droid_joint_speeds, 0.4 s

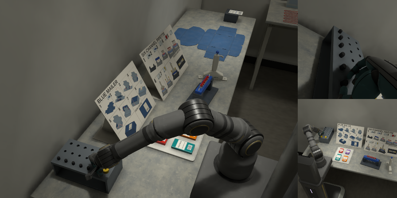R joints -48 45 -20 88 -33 38 93, 541 206 92, 0 0 -100, 84 -54 0, 10, tips 14 24 90, 14 56 92, 6 37 62. Torso joints 573. Base. Camera 104 736 991, 30 -72 -63, -92 -40 2

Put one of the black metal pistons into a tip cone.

[0.00, 0.01, 0.00, 0.00, 0.00, 0.00, 0.00, 0.98, 0.003, 0.010, -0.001, 0.002, -0.017, 0.000, 0.000, 0.000, 0.000, 0.000, 0.000, 0.000, 0.000]
